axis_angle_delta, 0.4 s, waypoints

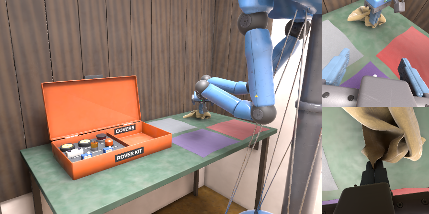R 596 -114 68, 11 0 -99, 0 -100 0, 6. L 425 78 191, 52 -67 -53, -79 -62 0, 94. Base. Camera -450 1118 492, 75 -62 -24, -63 -77 1

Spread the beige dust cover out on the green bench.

right position: 0.8 -1.2 6.3; rotation: 0.02 -0.99 0.11 4.6; gripper: 0.0
left position: 0.0 0.0 0.0; rotation: 0.52 0.78 0.33 0.7
base: 0.0 0.0 0.0
